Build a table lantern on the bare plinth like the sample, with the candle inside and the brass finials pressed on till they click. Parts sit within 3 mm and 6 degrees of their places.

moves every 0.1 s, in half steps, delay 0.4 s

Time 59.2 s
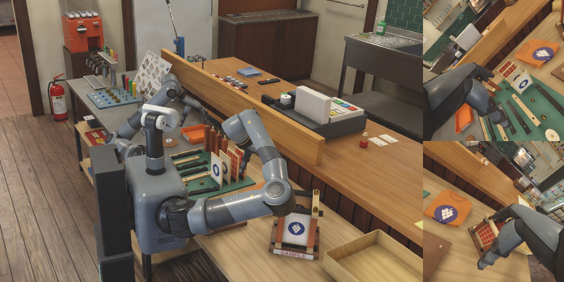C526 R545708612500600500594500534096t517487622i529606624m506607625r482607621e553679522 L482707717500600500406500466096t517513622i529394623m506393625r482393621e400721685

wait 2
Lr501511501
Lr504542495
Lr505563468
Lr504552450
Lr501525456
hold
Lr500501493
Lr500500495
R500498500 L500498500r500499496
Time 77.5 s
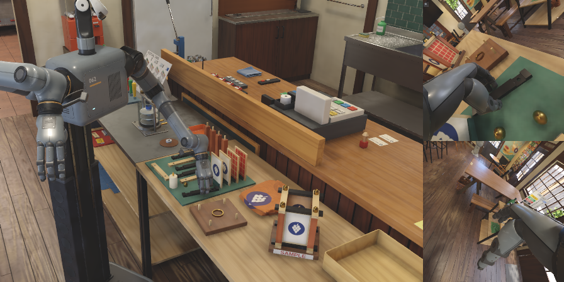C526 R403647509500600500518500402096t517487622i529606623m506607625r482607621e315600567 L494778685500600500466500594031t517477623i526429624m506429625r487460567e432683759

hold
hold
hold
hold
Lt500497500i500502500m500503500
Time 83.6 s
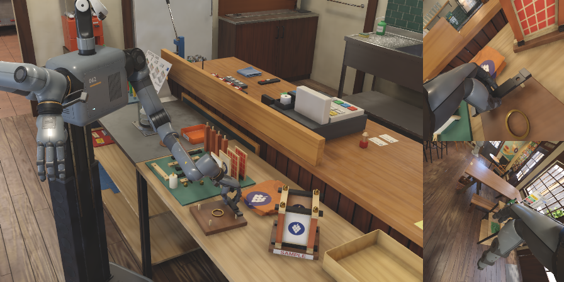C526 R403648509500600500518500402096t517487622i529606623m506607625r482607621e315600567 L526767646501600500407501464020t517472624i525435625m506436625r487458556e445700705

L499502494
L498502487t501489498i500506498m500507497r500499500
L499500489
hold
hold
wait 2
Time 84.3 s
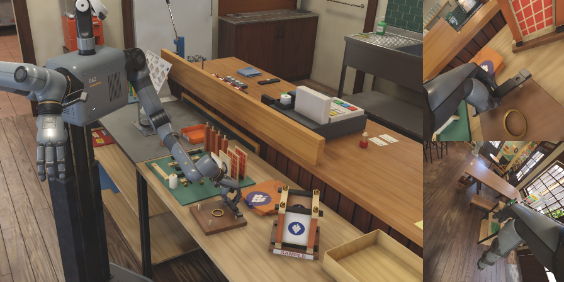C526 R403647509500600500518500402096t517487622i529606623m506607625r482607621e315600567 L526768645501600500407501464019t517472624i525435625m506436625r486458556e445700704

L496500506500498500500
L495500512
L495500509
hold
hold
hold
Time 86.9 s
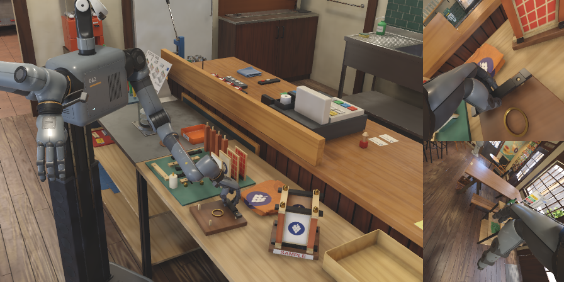C526 R403648509500600500518500402096t517487622i529606623m506607625r482607621e315600567 L525769646499600499407499463020t517472624i525436624m506437625r486457556e445700705

hold
hold
hold
hold
hold
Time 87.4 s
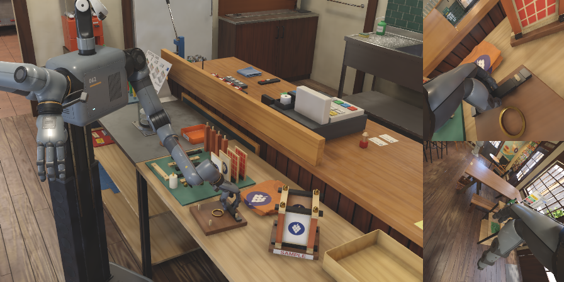C526 R403648509500600500518500402096t517487622i529606623m506607625r482607621e315600567 L525775646499600499407499463020t517472624i525436624m506437625r486457556e445700703

Lt501494499i500502500m500503499
Lt500499500i500501500m500501500
Lt500501500i500499500m500499500
Lt500502500i500498500m500498500
Lt500502500i500498500m500498500
Lt500503500i500497500m500497500
Lt500504500i500496500m500495500r500501504
Lt500503500r500503506
Lt500501499r500503507
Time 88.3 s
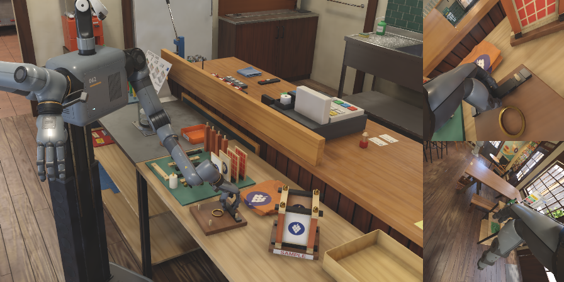C526 R403648509500600500518500402096t517487622i529606623m506607625r482607621e315600567 L525775646499600499407499463022t517474624i525435625m506436625r486457556e445700703

Lr500501505
Lr500500504
Lr500500503
L500494500r500500502
L500480500
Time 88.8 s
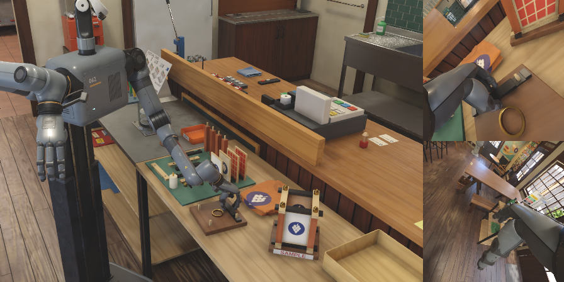C526 R403648509500600500518500402096t517487622i529606623m506607625r482607621e315600567 L525775646499600499407499463032t516478624i526430625m506430625r487460562e445700703

L492464511500502500500t500499500
L476450528500510500500
L456458546500518500500
L437478567500526500500e448504603
L430494579500530500500e444492617
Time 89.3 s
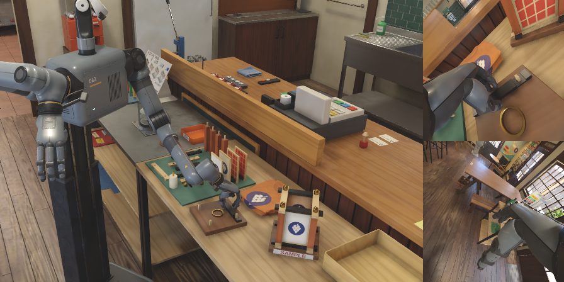C526 R403648509500600500518500402096t517487622i529606623m506607625r482607621e315600567 L525773646499600499407499463031t517478623i526430625m506430625r487460566e444700704

L430502583500532500500e441480616
L432504584500530500500e443470610
L437502584500530500500
L438502588501532502500
L441502589499532503500
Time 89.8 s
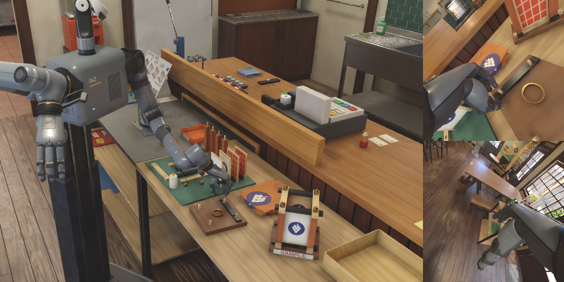C526 R403648509500600500518500402096t517487622i529606623m506607625r482607621e315600567 L513764660500600499402499480031t517477623i526430625m506430625r487460566e433702727

L445502592498532501500
L450500593500530500500e470416584
L453500594500530500500e478410573
L455502595500532500500
L460502595498532501500
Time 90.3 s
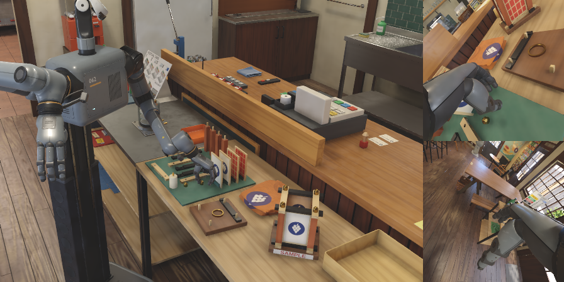C526 R403648509500600500518500402096t517487622i529606623m506607625r482607621e315600567 L496765684499600500401499510031t517477623i526430625m506430625r487460566e419689756

L462502599498532501500
L467500601500530500500
L470500602500530500500
L475500604500532500500
L478502604498532501500
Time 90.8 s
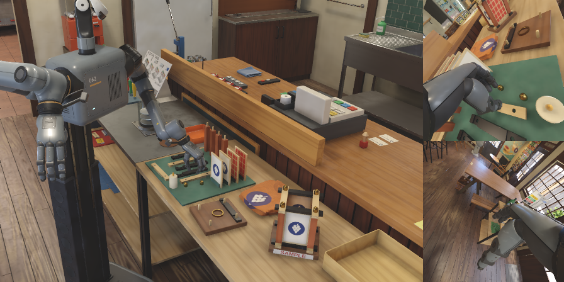C526 R403647509500600500518500402096t517487622i529606623m506607625r482607621e315600567 L484765708500600500407500537031t517477623i526430625m506430625r487460566e411666774

L482502605498530501500
L486500603500530500500
L488500604500530500500
L491500605500530500500
L495510598498528501500
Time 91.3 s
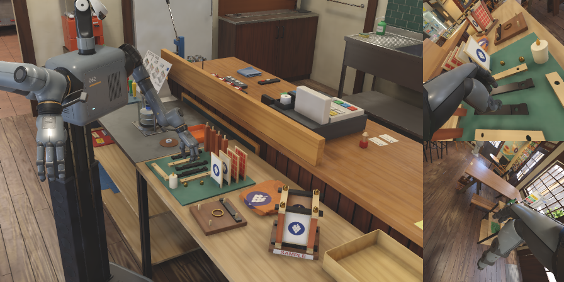C526 R402648509500600500518500402096t517487622i529606623m506607625r482607621e315600567 L475765739500600500424500565031t517477623i526430625m506430625r487460566e405652779

L497524589500524500500
L499532561500518500500
L499534530
L499526507
hold
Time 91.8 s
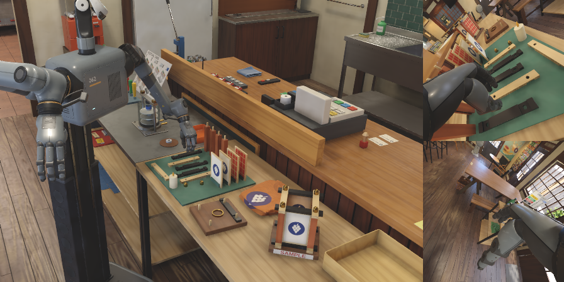C526 R402648509500600500518500402096t517487622i529606623m506607625r482607621e315600567 L472767768500600499445501584031t517477623i526430625m506430625r487460566e408651780

hold
hold
L501500502
hold
hold
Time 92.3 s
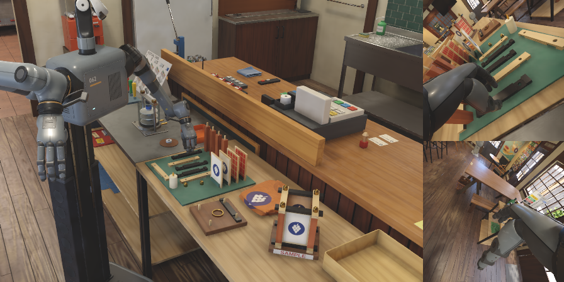C526 R403647509500600500518500402096t517487622i529606623m506607625r482607621e315600567 L472774776500600499452501588031t517477623i526430625m506430625r487460566e413659777

hold
hold
L499502498
L496506497502500499500
L496510497
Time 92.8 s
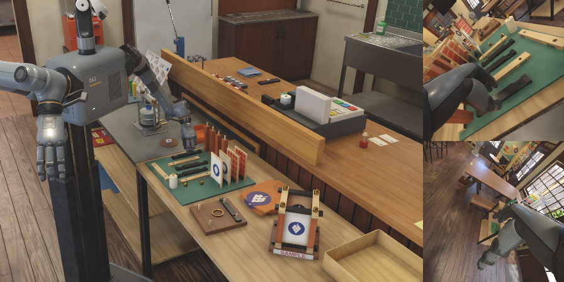C526 R403647509500600500518500402096t517487622i529606623m506607625r482607621e315600567 L472774776500600499452501588031t517477623i526430625m506430625r487460566e413659777

L497512499
L499512498
L499510498
L499510498
L500512500502502499500
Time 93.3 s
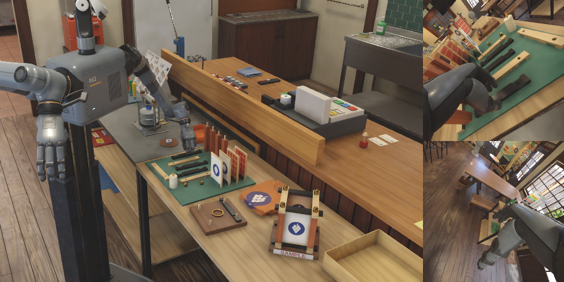C526 R403648509500600500518500402096t517487622i529606623m506607625r482607621e315600567 L471775775500600500452500588031t517477623i526430625m506430625r487460566e413660777

L500512500
L500510500500500500500
L500510500
L500512500
L500500500
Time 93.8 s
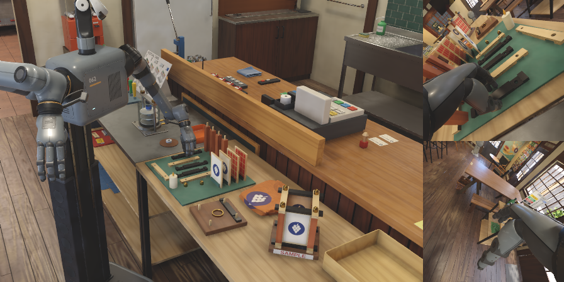C526 R403648509500600500518500402096t517487622i529606623m506607625r482607621e315600567 L471778775500600500452500588031t517477623i526430625m506430625r487460566e413662776

Li500499500
hold
hold
hold
hold
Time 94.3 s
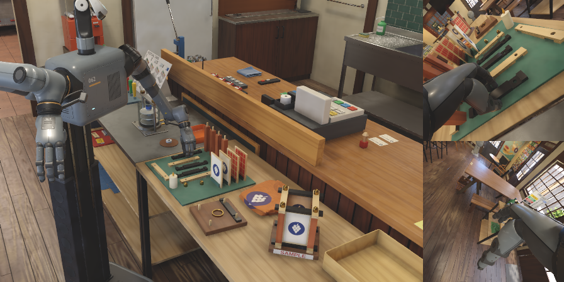C526 R402648508500600500518500402096t517487622i529606623m506607625r482607621e315600567 L471779775500600500453500588031t517477623i526430625m506430625r487460566e414664775

Lt500498500i500502500m500503500
Lt500495500i500505500m500505500
Lm500506500
Lt500496500i500505500m500506500
Lt500496500i499506500m500506500
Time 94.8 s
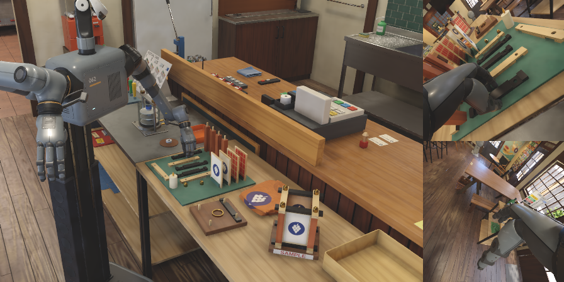C526 R402648509500600500518500402096t517487622i529606623m506607625r482607621e315600567 L471779775500600500452500588031t517477623i526429625m506430625r487460566e414664775

Lt500501500m500500499
Lt500497499i500501499m500502499
Lt501492498i500502499m500503498r500500498
Lt501487497i500503498m500505498r500500497
L500500500i500504499m500505498
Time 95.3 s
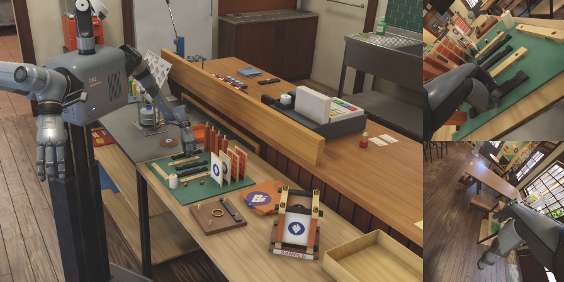C526 R403648509500600500518500402096t517487622i529606623m506607625r482607621e315600567 L471779775500600500453500588021t517473624i525435625m506436625r487460566e414664775

Lm500506498r500500497
Lt501490498i500505499r500500497
hold
Lr500500497
hold
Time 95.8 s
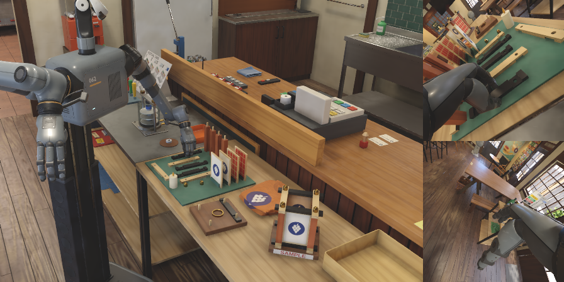C526 R403647509500600500518500402096t517487622i529606623m506607625r482607621e315600567 L471779775500600500452500588020t517472623i525435624m506436624r487460564e414664775

L500498500
L500486500r500499498
L500470500
L501444497
L505418491500502500500r500499499
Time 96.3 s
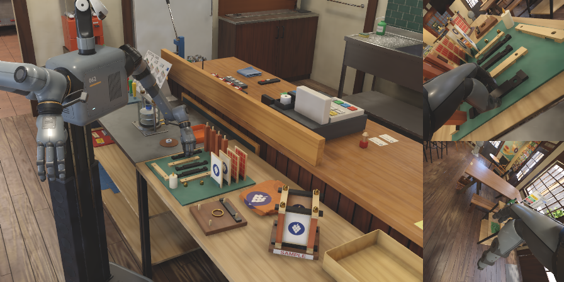C526 R403648509500600500518500402096t517487622i529606623m506607625r482607621e315600567 L471779775500600500452500588020t517472624i525435625m506436624r487460559e414664775

L510404480500508500500
L517402467498512501500
L527412451498518501500
L537424435498524501500
L545444420498530501500
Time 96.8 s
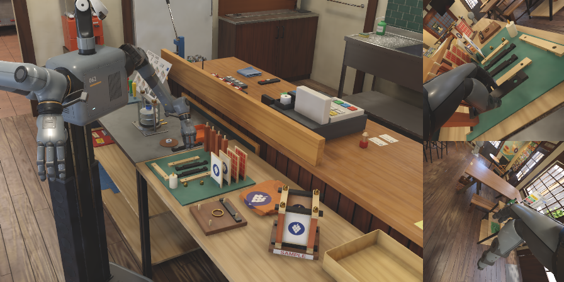C526 R403647509500600500518500402096t517487622i529606623m506607625r482607621e315600567 L472765774500600501454500589020t517472624i525435625m506437624r487458557e411652780

L551464413498532501500
L553474407500534500500
L551476404500534500500
L546478404498536501500
L544478403498536501500
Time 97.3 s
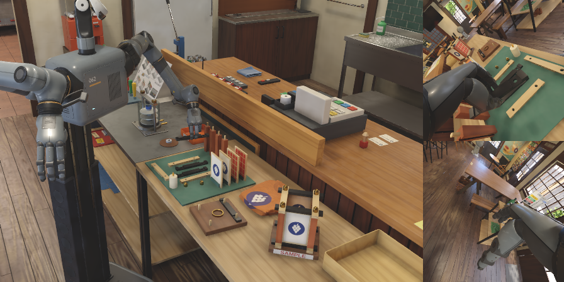C526 R402648509500600500518500402096t517487622i529606623m506607625r482607621e315600567 L481744757500600500474500597020t517472624i525435625m506437624r487458557e418633782

L541476402500536500500
L536476400500536500500
L531476400500536500500
L528476397497534499500
L524474395497536499500
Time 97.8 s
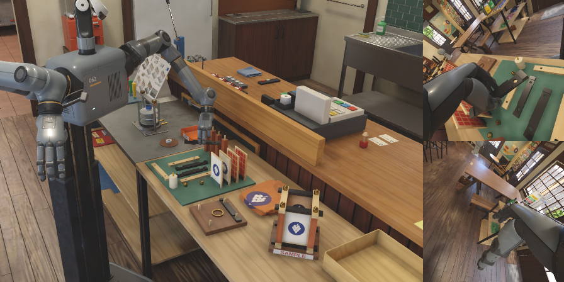C526 R403647509500600500518500402096t517487622i529606623m506607625r482607621e315600567 L494738731500600500507500600020t517472624i525435625m506437624r487458557e439630778

L521474394500536500500
L519476393500536500500
L513476391498536501500
L509476391498536501500
L503476392500536500500
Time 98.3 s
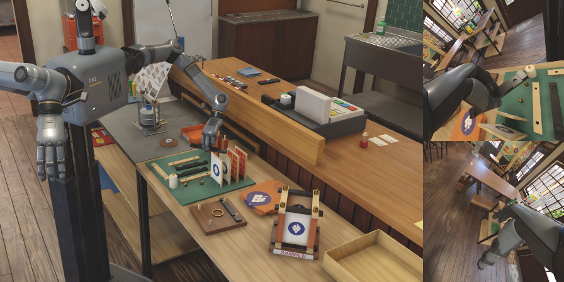C526 R403647509500600500518500402096t517487622i529606623m506607625r482607621e315600567 L501732702500600500541500591020t517472624i525435625m506437624r487458557e454640770

L498476392500536500500
L496476391498534501500
L491482391498534501500
L488490394499534498500
L487516402499532498500
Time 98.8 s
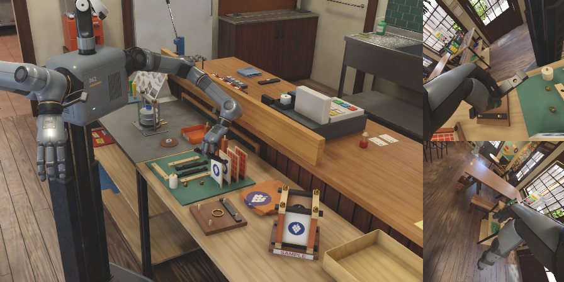C526 R403648509500600500518500402096t517487622i529606623m506607625r482607621e315600567 L503727676500600500567500574020t517472624i525435625m506437624r487458557e469653754

L489548414498528501500
L490578434498520501500
L493594454500514500500
L498604472499510498500
L498606483
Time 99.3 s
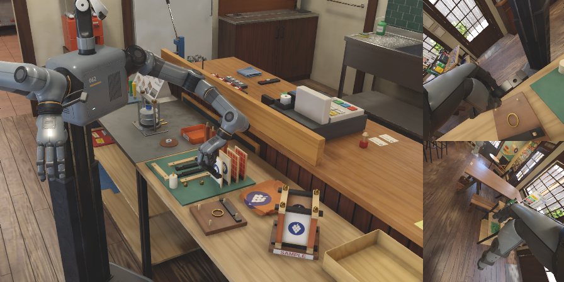C526 R403648509500600500518500402096t517487622i529606623m506607625r482607621e315600567 L500724647500600500587500549020t517472624i525435625m506437624r487458557e481661728

L498602492499502498500
L498596496
L500572500
L500546500499500498500
L501522502
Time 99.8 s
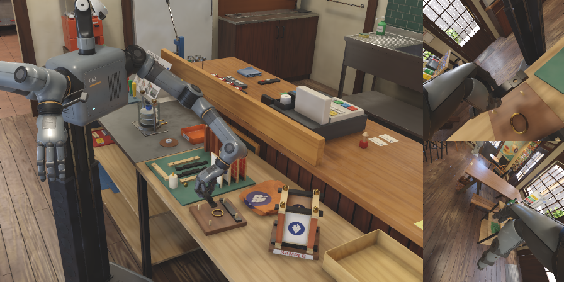C526 R403648509500600500518500402096t517487622i529606623m506607625r482607621e315600567 L498750634499600500593501537020t517472624i525435625m506437624r487458557e479672707

L501506502
hold
hold
hold
hold
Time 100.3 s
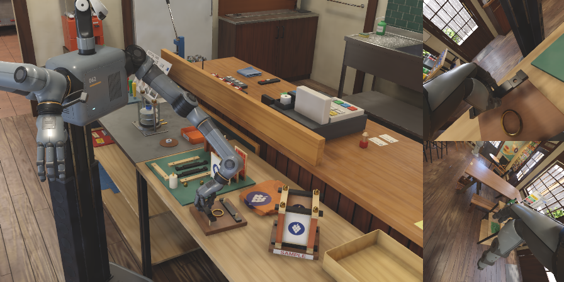C526 R403648509500600500518500402096t517487622i529606623m506607625r482607621e315600567 L498767634499600500593501536020t517472624i525435625m506437624r487458557e474677695

hold
L498502496
L496504493497500499500
L496504491
L496504493
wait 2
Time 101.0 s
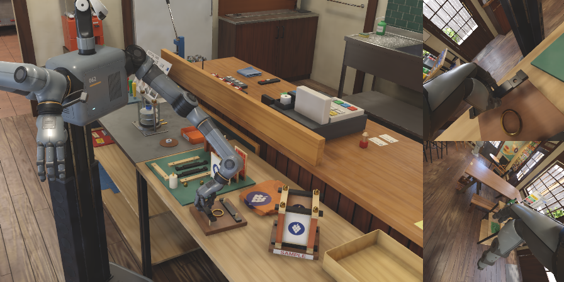C526 R403648509500600500518500402096t517487622i529606623m506607625r482607621e315600567 L498767633499600500593501536020t517472624i525435625m506437624r487458557e474677695

hold
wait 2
L500502500
L500506500
L500508500
L500508500
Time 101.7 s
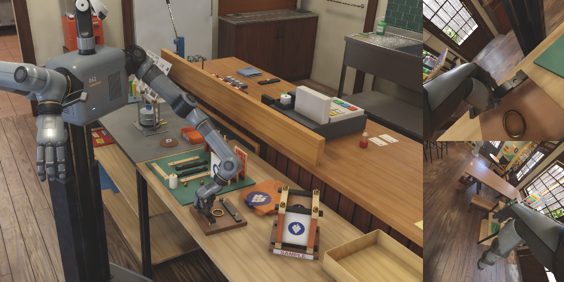C526 R403648509500600500518500402096t517487622i529606623m506607625r482607621e315600567 L497768632500600499593501536020t517472624i525435625m506437624r487458557e474678694

hold
hold
hold
hold
hold
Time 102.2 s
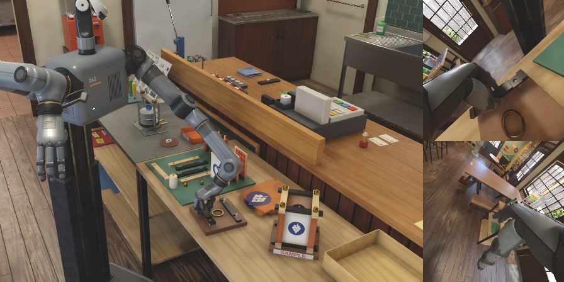C526 R403648509500600500518500402096t517487622i529606623m506607625r482607621e315600567 L497770632500600499593501536020t517472624i525435625m506437624r487458557e473678692

L501506502
L501514502
L500518500
L500520500499500498500
L500518500
L500514500
L500506500
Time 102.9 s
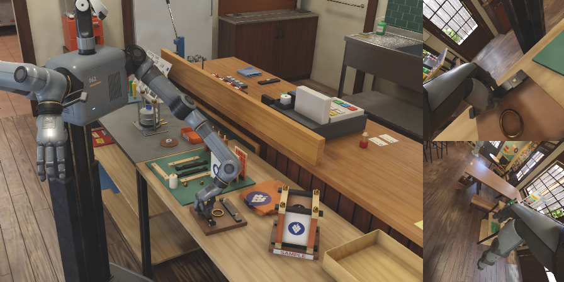C526 R403648509500600500518500402096t517487622i529606623m506607625r482607621e315600567 L498772632500600499593501536020t517472624i525435625m506437624r487458557e472678691

hold
hold
hold
L500500500
hold
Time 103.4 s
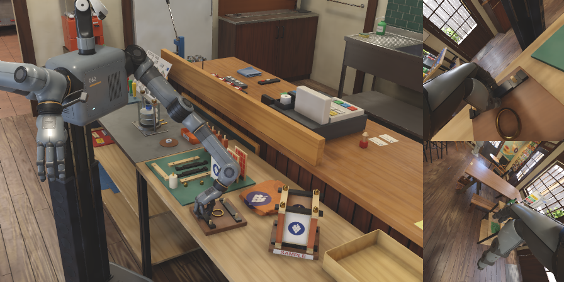C526 R403648509500600500518500402096t517487622i529606623m506607625r482607621e315600567 L498775632500600498593500536020t517472624i525435625m506437624r487458557e470679685

hold
Lt500492498i500503499m500504499r500499499
Lt500497500i500501500m500501500r500499500
Lt500501500i500499500m500499500r500501500
Lt500501500i500499500r500501501
Lt500502500i500498500m500498500
Lt500502500i500497500m500498500
Lt500504500i500496500m500496500
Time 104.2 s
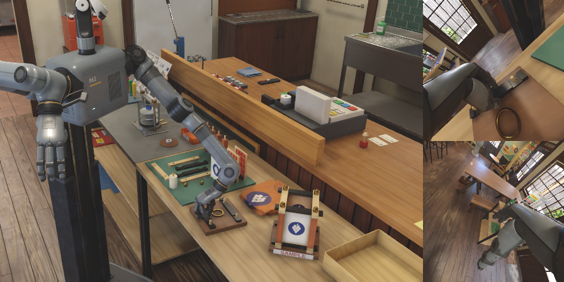C526 R403648509500600500518500402096t517487622i529606623m506607625r482607621e315600567 L498775632500600498593500536020t517472624i525435625m506436625r486457557e470679685

Lt500503500m500496500r500501502
Lr500501505
Lm500498500r500501505
L500498500r500501506
L500486500
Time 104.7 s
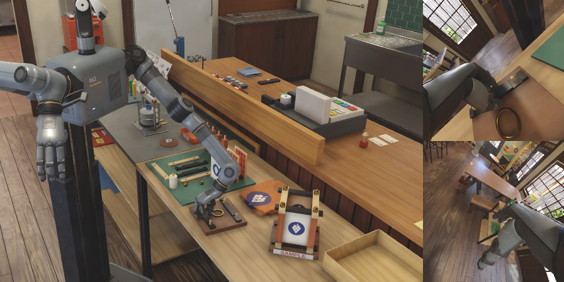C526 R403648509500600500518500402096t517487622i529606623m506607625r482607621e315600567 L498775632500600498593500536026t516475624i525432625m506434625r487458557e470679685

L498470501r500500503
L495450512r500500502
L485434525
L472434547499498503500
L457444568499496503500
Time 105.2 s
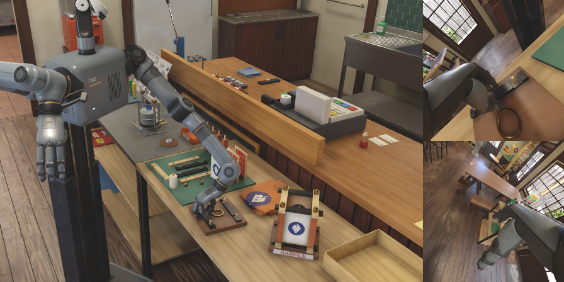C526 R403648509500600500518500402096t517487622i529606623m506607625r482607621e315600567 L498774632500600498593500536031t516477624i526430625m506430625r487460565e471679687

L448460581501496502500e490488621
L443474588501496502500
L443484593501496502500
L445490592501496502500
L443496593502496504500
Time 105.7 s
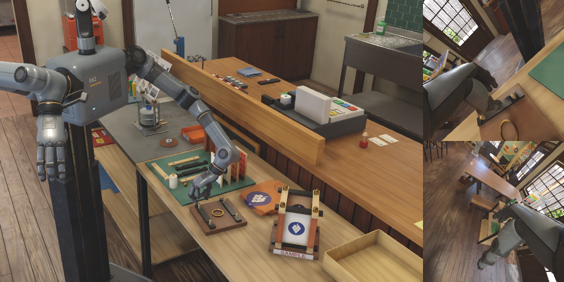C526 R403648509500600500518500402096t517487622i529606623m506607625r482607621e315600567 L492758641501600498593500537031t516478624i526430625m506429625r487460567e477675715

L444500590
L442502591501496502500
L442502591
L445500592501496502500
L445500592501496502500
